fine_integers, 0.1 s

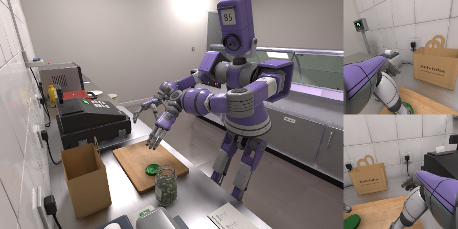R 522 -162 172, 38 55 -74, 89 -43 14, 96, tips 15 -13 123, 21 106 124, 4 107 125, -12 107 121. L 588 28 170, 49 -16 -86, -62 -76 -22, 96, tips 15 12 123, 21 -104 125, 4 -106 126, -13 -107 122. Camera 912 704 589, -49 -78 -38, -84 54 -2
52155,-16162,17222,-22568,-14996,-9672,9600,1483,-1268,12259,2102,10585,12377,375,10680,12502,-1225,10702,12138,58760,2782,16985,-27919,10862,-8279,9600,1496,1208,12279,2071,-10426,12470,376,-10637,12553,-1263,-10721,12199

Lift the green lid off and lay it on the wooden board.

52173,-16201,17173,-22580,-14991,-9660,9600,1500,-1337,12241,2109,10628,12365,375,10680,12499,-1244,10658,12155,58423,2448,17736,-27115,11452,-9546,9600,1495,1242,12352,2071,-10579,12450,381,-10664,12560,-1259,-10717,12202
